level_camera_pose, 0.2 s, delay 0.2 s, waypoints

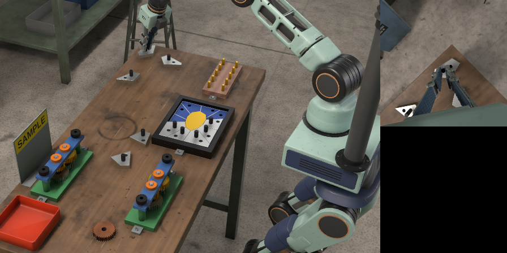R -122 1084 1855, -22 95 24, 76 1 65, 12. Base. Camera 1126, 2 62 79, 100 -3 0
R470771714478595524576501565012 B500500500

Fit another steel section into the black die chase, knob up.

R472756709479594525576500565000
